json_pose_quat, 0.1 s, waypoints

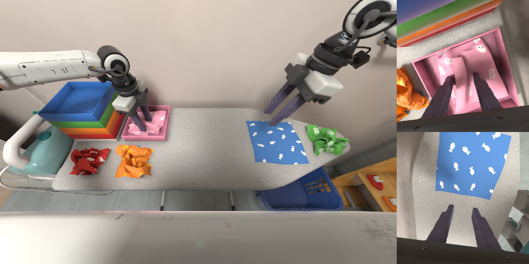R 430 -235 1024, 0 20 -98, -100 -1 0, 40. L 491 222 909, 0 0 -100, 98 -21 0, 46. Base. Head 0 55. Camera 142 0 1344, 57 0 -82, 0 -100 0
{"right": {"position": [0.430, -0.235, 1.024], "rotation": [0.074, -0.705, 0.701, 0.071], "gripper": 0.040}, "left": {"position": [0.491, 0.222, 0.909], "rotation": [0.001, -0.778, -0.628, 0.000], "gripper": 0.046}, "base": [0.000, 0.000, 0.000], "head": [0.001, 0.959]}

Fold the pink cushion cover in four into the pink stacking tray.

{"left": {"position": [0.490, 0.221, 0.909], "rotation": [0.000, -0.778, -0.629, 0.000], "gripper": 0.036}, "head": [-0.001, 0.958]}
